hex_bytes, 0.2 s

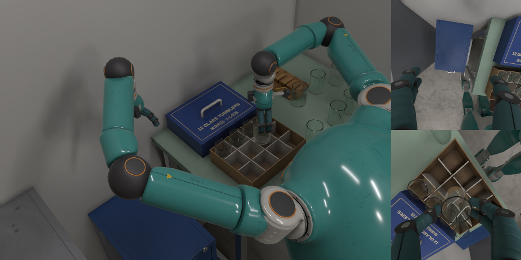R 133 1007 996, 1 100 -1, 7 -1 -100, 48, tips 0 -33 145, 12 32 147, -12 32 147. L -241 893 855, 0 100 0, 71 0 71, 126, tips 0 75 145, 12 -74 147, -12 -74 147. Base. Camera 1968, -6 72 70, 100 8 0

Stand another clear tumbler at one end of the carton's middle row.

60D97280A7E57EC7EEBBA800800800800800800800800800800800800800800800000800800800800800800800800800800800800
